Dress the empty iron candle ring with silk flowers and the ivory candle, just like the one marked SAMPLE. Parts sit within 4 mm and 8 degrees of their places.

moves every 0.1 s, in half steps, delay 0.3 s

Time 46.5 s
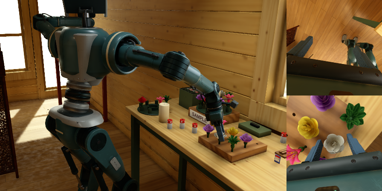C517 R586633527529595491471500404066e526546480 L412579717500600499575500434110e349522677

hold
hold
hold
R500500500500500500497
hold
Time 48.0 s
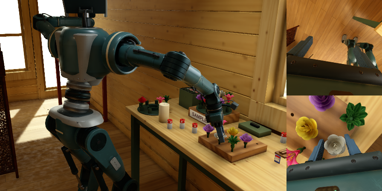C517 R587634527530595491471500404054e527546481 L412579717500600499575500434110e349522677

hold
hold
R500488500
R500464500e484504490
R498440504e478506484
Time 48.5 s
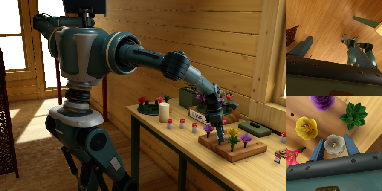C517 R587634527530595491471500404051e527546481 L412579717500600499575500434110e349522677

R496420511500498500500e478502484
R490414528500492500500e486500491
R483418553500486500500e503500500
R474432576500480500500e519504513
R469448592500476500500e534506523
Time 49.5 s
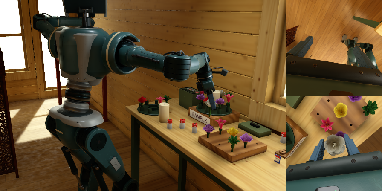C517 R578604551531595498493500400051e528547482 L412579717500600500575500434110e349522677

R464492607501472501500
R462494605500472500500
R462494605500472500500
R462496605501472499500e545492591 Le500500500
R461498607503472500500e538488594
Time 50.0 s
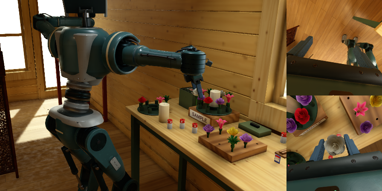C517 R567601580530595506520500402051e545546499 L412579717500600500575500434110e349522677

R462496605501472501500
R462498605500470500500
R462502605500470500500
R462504605500472500500
R460506605501472499500
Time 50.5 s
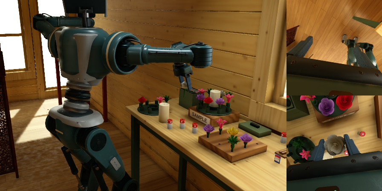C517 R556600609527595514546500411051e557545525 L412579717500600500575500434110e349522677

R460508605501472499500
R461512604501472501500
R463518603501472501500
R464528601501472499500
R466540597501474499500
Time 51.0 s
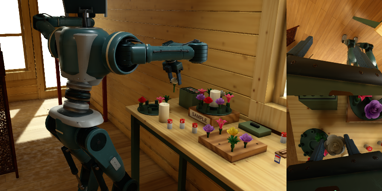C517 R545602638523595520568499426051e559545553 L412579717500600500575500434110e349522677

R471554582501478499500
R478570560500482500500
R488570535500490500500
R496560514501496499500
R501538501
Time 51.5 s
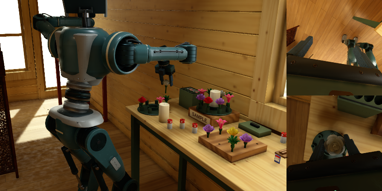C517 R536611662518595525582500443051e552551577 L412579717500600500575500434110e349522677

R501516499
hold
hold
R504508502499500499500
R504518504497500497500
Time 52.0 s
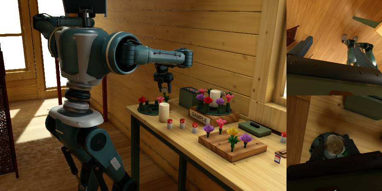C517 R534624666517595526585500447051e549557581 L412579717500600499575500434110e349522677

R503522503
R500520500
R499524499
R500526500
R500528500
R500526500
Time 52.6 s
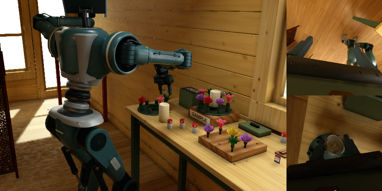C517 R535627667518595525585498447051e548559583 L412579717500600499575500434110e349522677

R500516500
hold
hold
hold
hold
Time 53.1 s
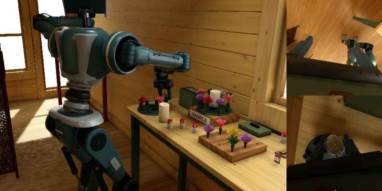C517 R534634667518595525585498447051e546562583 L412579717500600499575500434110e349522677

R500500500500500500514
hold
hold
hold
R500498500
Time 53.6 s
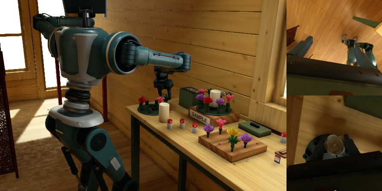C517 R534634667518595525585498447054e546562583 L412579717500600499575500434110e349522677

R500478500
R501456499
R502436493
R505424485500504500500
R512424460500510500500
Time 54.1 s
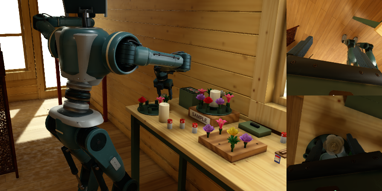C517 R534633667518595525585498447065e547561583 L412579717500600499575500434110e349522677

R522432435500514500500e532454442
R529452415499518501500e533468426
R531474406499520501500e529482418
R534490400500522500500
R535500397500524500500
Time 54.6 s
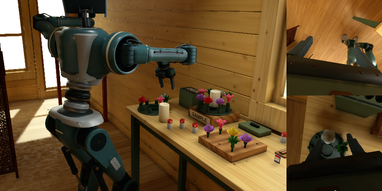C517 R538614658520595524581498442065e553551574 L412579717500600499575500434110e349522677

R535504397499524501500
R533508399499522501500
R533510399500522500500
R535510397500522500500
R534510400500522500500
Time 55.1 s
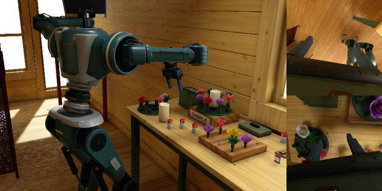C517 R547610631524595520568498426065e559548550 L412579717500600499575500434110e349522677

R534510400500522500500
R534508400500522500500
R535508397499522501500
R533510399499522501500
R533510401500522500500
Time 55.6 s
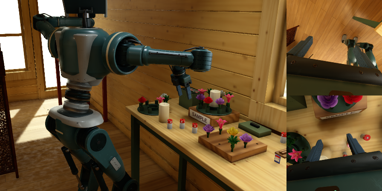C517 R557613604528595515551499414065e556549522 L412579717500600499575500434110e349522677

R534508400500522500500
R535508397500522500500
R533508399500522500500
R533508399500522500500
R533508399500522500500e438496445 Le500498500
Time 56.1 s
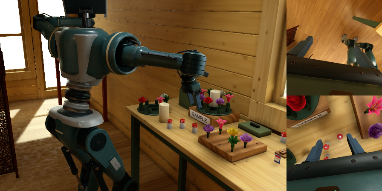C517 R566615576530595509532499405065e543548497 L412579717500600499575500434110e349522677

R535508397500522500500e439498452
R534510400500522500500e446498460
R533510399500522500500
R533508399500522500500
R533508399500522500500
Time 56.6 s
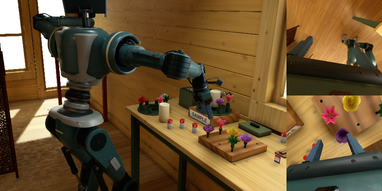C517 R576617548531595503511500401065e526546480 L412579717500600499575500434110e349522677

R531508408500520500500e471500485
R526506418499518499500e477506489
R519504440499514499500
R512504460500508500500
R506504479500504500500
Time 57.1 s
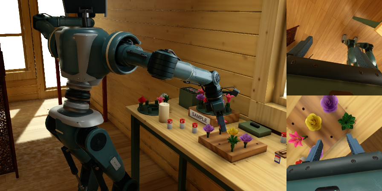C517 R585620521530595498491500400065e515545474 L412579717500600499575500434110e349522677

hold
hold
hold
R514514501
R527532500
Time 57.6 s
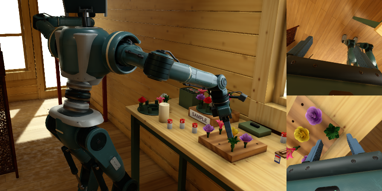C517 R588621511531595495484500401065e512545473 L412579717500600499575500434110e349522677

R531540499
R529542496
R520538496
R511532498
R506518500
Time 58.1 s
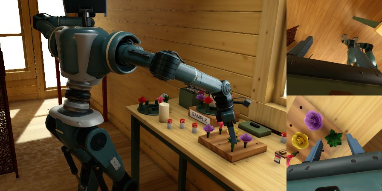C517 R594628511531595495484500401065e517545475 L412579717500600499575500434110e349522677

hold
hold
R500500500500500500497
R500500500500500500496
R500500500500500500497
hold
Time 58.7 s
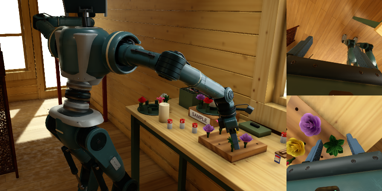C517 R596633511531595495484500401065e522546478 L412579717500600499575500434110e349522677

R500500500500500500497
hold
R500500500500500500497
hold
R500500500500500500497
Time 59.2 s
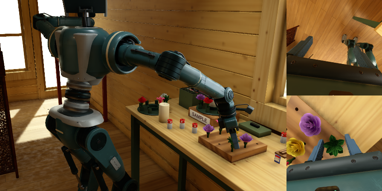C517 R596633511531595495484500401056e522546478 L412579717500600499575500434110e349522677

hold
R500496500
R500476500e488504492
R499454501e481506487
R495434507
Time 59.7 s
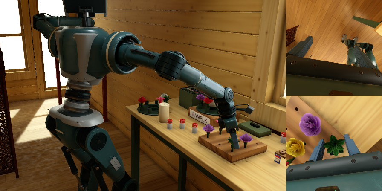C517 R596633511531595495484500401052e522546478 L412579717500600499575500434110e349522677

R493420517
R483420539
R474428561
R467444580e512506505
R463458591
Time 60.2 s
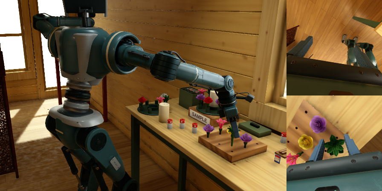C517 R595619513531595495484500401052e517545475 L412579717500600499575500434110e349522677

R462470595
R459480595
R459488598
R457492599
R457494599
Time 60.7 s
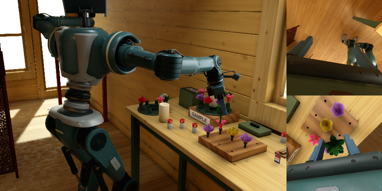C517 R586605534531595495484500401052e522545478 L412579717500600499575500434110e349522677

R457496599
R458500601
R459500598
R459500598
R457500599e556502597 Le499500499
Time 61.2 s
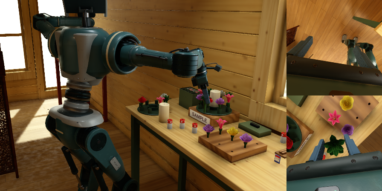C517 R574602561531595495484500401052e538546490 L412579717500600500575500434110e349522677

R457500599
R459500598
R457500599
R457498599
R457498599
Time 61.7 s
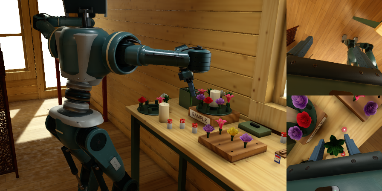C517 R562602588531595495484500401052e554547516 L412579717500600500575500434110e349522677

R459498598e505496611
R459498598
R459498598
R459498598
R457500599
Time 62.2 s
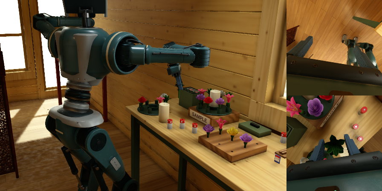C517 R550602615531595495484500401052e559548547 L412579717500600500575500434110e349522677

R457502599
R459506598
R460512597
R461520598
R462532595
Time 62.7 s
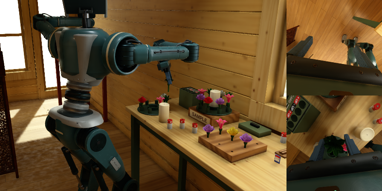C517 R538602642531595494484500401052e552548576 L412579717500600500575500434110e349522677

R465544587
R473560569
R482568546
R491562524
R499548508
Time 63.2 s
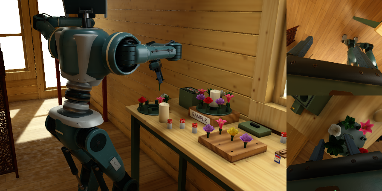C517 R527609668530595494483499401052e535552600 L412579717500600500575500434110e349522677

R501526501
hold
R501502499
hold
hold
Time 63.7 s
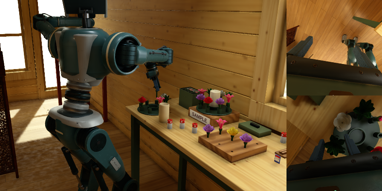C517 R524622674530595495484500401052e527559605 L412579717500600499575500434110e349522677

hold
R500508497
R500518494499500501500
R499522496
R499520499
R500522500
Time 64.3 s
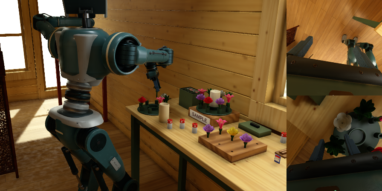C517 R524623674531595495484500401052e528559605 L412579717500600499575500434110e349522677

R500526500
R500528500
R500526500
R500516500
hold
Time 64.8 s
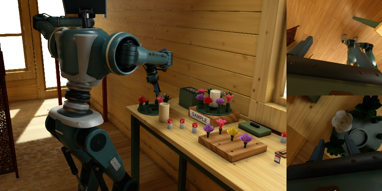C517 R524630674530595494484499401052e527562605 L412579717500600499575500434110e349522677

hold
hold
hold
hold
R500502500499500499514
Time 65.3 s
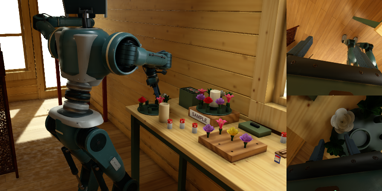C517 R524633674530595495484499401052e526564605 L412579717500600499575500434110e349522677

hold
R500500500500500500500
hold
R500496500
R500476500
